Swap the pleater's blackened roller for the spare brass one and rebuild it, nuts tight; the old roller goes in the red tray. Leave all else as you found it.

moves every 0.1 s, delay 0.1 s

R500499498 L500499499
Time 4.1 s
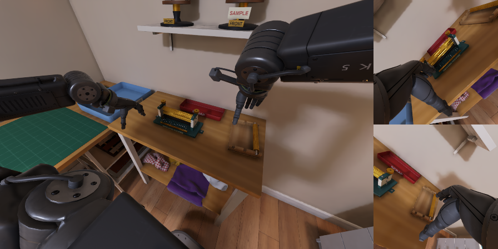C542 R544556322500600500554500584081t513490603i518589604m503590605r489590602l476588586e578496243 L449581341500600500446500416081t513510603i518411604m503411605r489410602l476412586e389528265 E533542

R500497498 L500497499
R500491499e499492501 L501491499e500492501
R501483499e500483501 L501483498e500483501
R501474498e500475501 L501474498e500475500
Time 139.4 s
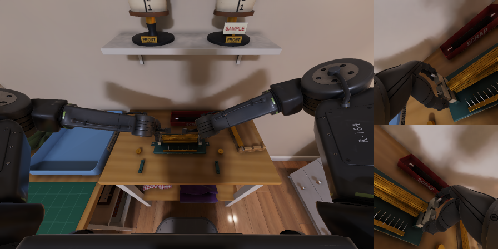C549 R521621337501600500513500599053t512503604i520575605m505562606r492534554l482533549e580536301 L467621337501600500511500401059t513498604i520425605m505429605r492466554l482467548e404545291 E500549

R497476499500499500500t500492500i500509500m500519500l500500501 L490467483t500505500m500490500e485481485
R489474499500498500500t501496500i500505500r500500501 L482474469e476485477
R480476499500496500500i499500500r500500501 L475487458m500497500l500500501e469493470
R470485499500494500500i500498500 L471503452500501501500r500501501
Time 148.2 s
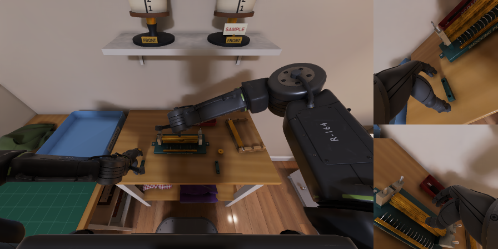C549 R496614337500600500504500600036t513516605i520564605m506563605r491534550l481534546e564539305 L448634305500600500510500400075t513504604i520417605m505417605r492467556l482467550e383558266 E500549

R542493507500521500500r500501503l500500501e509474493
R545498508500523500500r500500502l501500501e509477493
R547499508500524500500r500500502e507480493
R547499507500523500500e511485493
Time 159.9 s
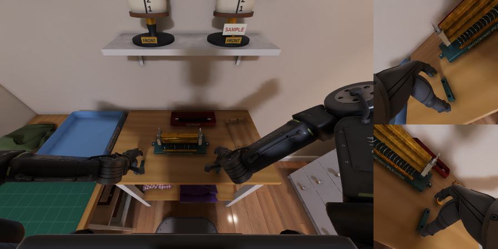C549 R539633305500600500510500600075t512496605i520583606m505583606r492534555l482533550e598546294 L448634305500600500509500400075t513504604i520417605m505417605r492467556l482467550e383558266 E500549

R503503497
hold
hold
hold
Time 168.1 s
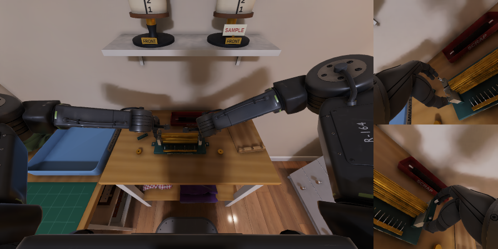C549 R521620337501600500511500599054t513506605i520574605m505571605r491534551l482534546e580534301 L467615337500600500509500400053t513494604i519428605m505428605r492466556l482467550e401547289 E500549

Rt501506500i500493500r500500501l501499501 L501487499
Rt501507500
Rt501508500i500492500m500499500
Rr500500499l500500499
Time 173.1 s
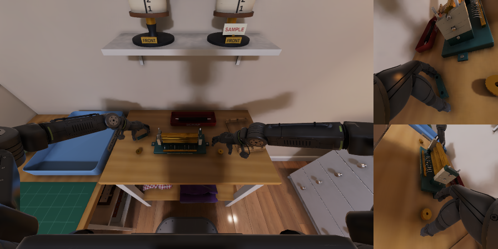C549 R546634324500600500419500558075t513496605i520583605m505583605r492534555l482533550e617550276 L439642350500600499423500436074t512504605i519417605m505418605r492466556l482467550e392561279 E500549

hold
Lt500495500i500507501m500506501
Lt500490500
hold
Lt500497500i500503500m500505500
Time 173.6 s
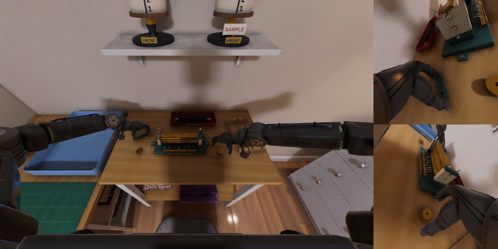C549 R546634324500600500419500558075t513496605i520583605m505583605r492534555l482533550e617550276 L439642350500600500423500436063t513497605i519423606m505421605r492466556l482467550e392561279 E500549

L500500498t500498500i500503500m500505500
Li500499500m500505500
Lt500490500i500503500m500505500
L500500499t502467494i499515499m500515498r500500498l500500498
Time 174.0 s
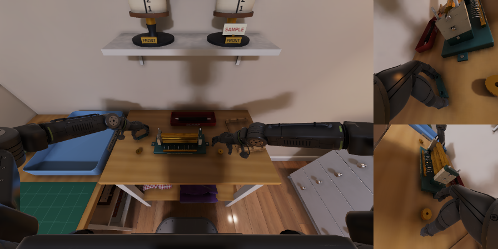C549 R546634324500600500419500558075t513496605i520583605m505583605r492534555l482533550e617550276 L439642350500600500423500436058t512495605i520424606m505425605r492466556l482467550e392561279 E500549

Lt505451483i498527497m499524494
Lt505456485i498528497m499519495r500500497
L501495500t505464487i498531496m500511497l501500498
L501487499t505476493i498529498m500499502r500500498
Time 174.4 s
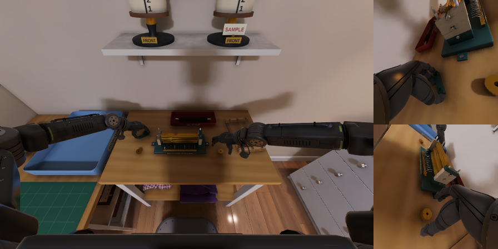C549 R546634324500600500419500558075t513496605i520583605m505583605r492534555l482533550e617550276 L439642350500600499423499436038t510483604i521418605m504447600r492466553l482467548e392561279 E500549

L500476499501497500500t505485497i497525499m500493503r500500498l501500498
L500466499501493500500t506493499i497520500m500489504r500500498l500500498e494476496
L500462499500487500500t505494499i497517500m501490502r499500498
L501464499500483500500t503494499i498514500m501493501r499500498l500500498
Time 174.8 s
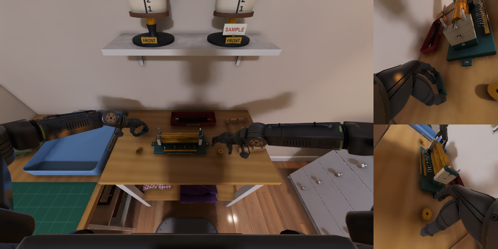C549 R546634324500600500419500558075t513496605i520583605m505583605r492534555l482533550e617551276 L439634350500600500427500432045t513488605i520422605m505440604r492466551l483467545e390557277 E500549

L500468498499480500500t501494499i499512500m500496500r500499498l500499499e495479494
L501471498500479500500t501494500i499510501m500497501r500499499e495485493
L501472499500478500500t501494500r500499501l500499501
L500472499500478500500t500494500i500508500m500498500r500500502l500500502
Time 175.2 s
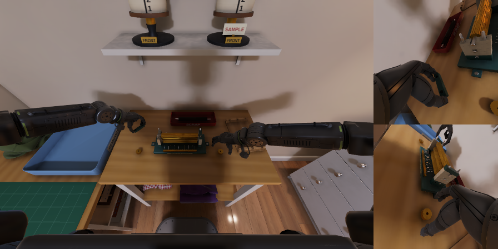C549 R546634324500600500419500558075t513496605i520583605m505583605r492534555l482533550e617550276 L439623350499600500444499417051t514492604i520424605m505434605r492465549l482466544e388548275 E500549

L501472499500478500500t500494500r500500502
L503473498500478500500t500494500m500499500r500501502l500501502
L508475496500478500500r500501502
L517479492500479500500l500500502
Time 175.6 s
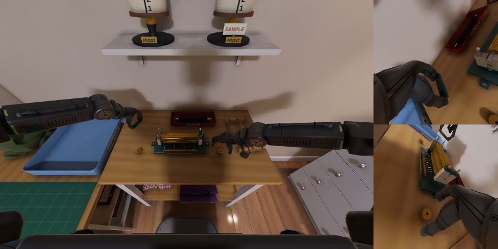C549 R546634324500600500419500558075t513496605i520583605m505583605r492534555l482533550e617550276 L439614350499600499468499405052t513493605i520425605m505432605r492466551l482467547e387545273 E500549

L529485486501480500500i499506500m500499500r500500501
L542491480501481500500t500494500r500500501e515495520
L551496476501482500500e524495529
L554498475500484499500r500500501e530493533
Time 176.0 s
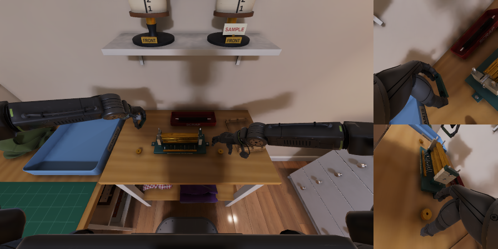C549 R546634324500600500419500558075t513496605i520583605m505583605r492534555l482533550e617550276 L450609345499600500491500400053t513493605i520425605m505431605r492466553l482467548e389543276 E500549

L549502477500486499500e533494533
L538506482500489499500
L524508487500493500500
L512505493
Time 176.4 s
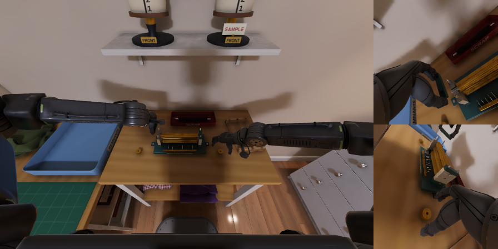C549 R546634324500600500419500558075t513496605i520583605m505583605r492534555l482533550e617550276 L465610338500600500508500400053t512494605i520425605m505431605r492466554l482467548e399541286 E500549

Ll501500501
hold
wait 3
L499500499
hold
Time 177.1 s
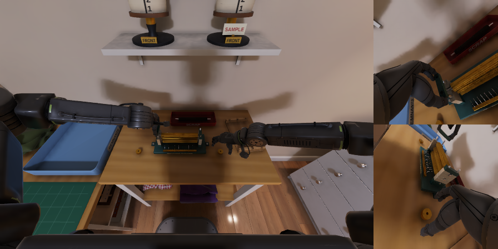C549 R546634324500600500419500558075t513496605i520583605m505583605r492534555l482533550e617550276 L467612337500600500509500400053t512494605i520425605m505431605r492466554l482467549e402542289 E500549

hold
L499501498500499499500
L499503497500498498500
L499506497500498498500
L499508498
L499509499
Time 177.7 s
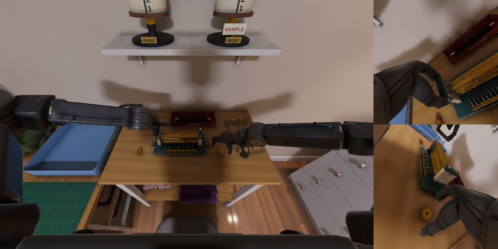C549 R546634324500600500419500558075t513496605i520583605m505583605r492534555l482533550e617550276 L467613336501600500511500401053t512494605i520425605m505431605r492466554l482467549e401543289 E500549

L500510499
L500510499
L500510499
L500509499
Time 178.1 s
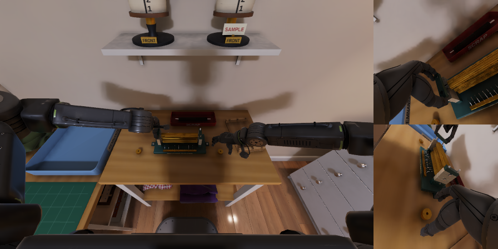C549 R546634324500600500419500558075t513496605i520583605m505583605r492534555l482533550e617550276 L467616336501600500511500401053t512494605i520425605m505431605r492466554l482467549e402545289 E500549

L500509499
L500506499
hold
hold
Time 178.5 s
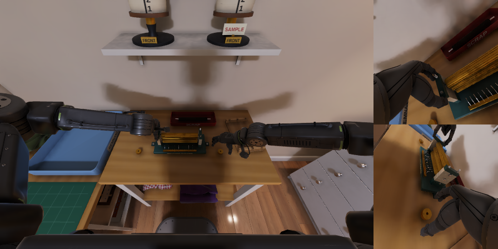C549 R546634324500600500419500558075t513496605i520583605m505583605r492534555l482533550e617550276 L467620336501600500511500401053t512494605i520425605m505431605r492466554l482467549e402547290 E500549

hold
L499499499t500497500i500503500
L499498499t501500500i500501500
L499496499t500501500i500499500m500499500
L500493499t500502500i500498500m500498500e500493500
L500486499t500502500i500498500m500497500
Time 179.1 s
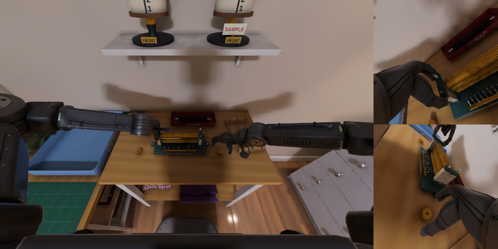C549 R546634324500600500419500558075t513496605i520583605m505583605r492534555l482533550e617550276 L467619336501600500511500401055t513495604i520424605m505431605r492466554l482467549e402547290 E500549

L500481499t500503500i500497500m500496500
L500478499t500508500i500493500m500489500r500500501
L500479499m500489500
L499486499t500505500i500497500r500500501l500501501
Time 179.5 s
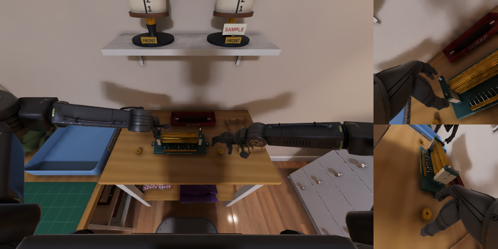C549 R546634324500600500419500558075t513496605i520583605m505583605r492534555l482533550e617550276 L467614336501600500511500401064t512499605i520420605m505425605r492466554l482467549e401543289 E500549

hold
Li500501500
L500499499
hold
hold
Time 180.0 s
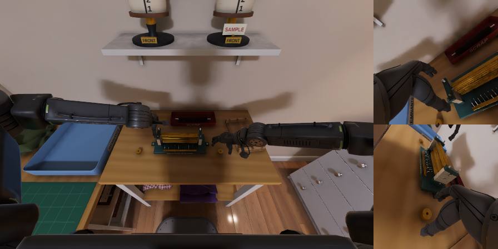C549 R546634324500600500419500558075t513496605i520583605m505583605r492534555l482533550e617550276 L467610336501600500511500401074t512504605i520417605m505417605r492466555l482468550e401542288 E500549

Rt500506500i500494500m500494500 L492499495500497500500t500495500i500507500m500506500
Rt500511500i500488500m500488500e501503500 L483499491500493500500t500489500i500512500m500512500
Rt500511500i500488500m500487500 L469500485500487500500t500489500i500513500m500512500e483500484
Rt500511500i500488500m500488500e502506497 L459501481500483501500t500490500i500513500m500512500
Rt500511500i500495500m500495500 L456506480500480501500t500489500i500506500m500507500e479501479
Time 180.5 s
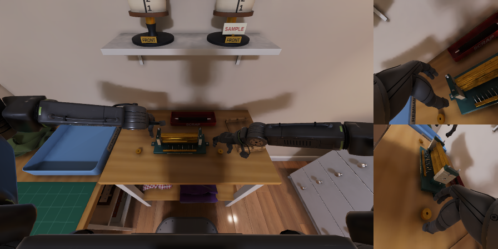C549 R546634324500600500419500558055t513505605i520572605m505572605r492534555l482533550e617550275 L462610334502600500518500402054t513495605i520428605m505428605r492466555l482468550e398542285 E500549

Rt500504500i500495500m500495500 L458514480499479501500t500496500i500505500m500505500e484501483
Rt500503500i500496500m500496500 L466526484499478501500t500497500m500504500e492506493
R500500499t500500499i500499500m500499500 L473537487499478501500t500501500i500500501m500501500e501511503
Rt500514498i499494499m500495499r500500499l500500499 L480544491500479501500t501488498i499505500m500505499r500500499l500500499
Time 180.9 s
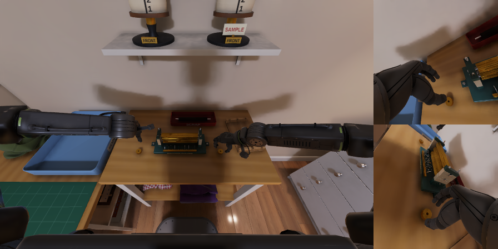C549 R546634325500600500419500558039t513513605i520565605m505564605r492534555l482533550e618552275 L448615328501600500542500409039t513487605i520436605m505436605r492466555l482468550e392543279 E500549

Rt500501500i500499500m500499500r500499500l500499500 L485546493500480501500t500498500i500501500m500501500r500500501l500499500e510519514
R500499499500499501500t500508499i499495499m500495499r500500499 L489539494500484501500t500491499i500505499m500505499r499500500e512518513
Rt500496501i500501501m500501501r500500501l500500501 L492529495500489501500t500503501i500499500m500499501r500500501l500500501e510512511
L496516497500494500500t500503500i500498500e506506507
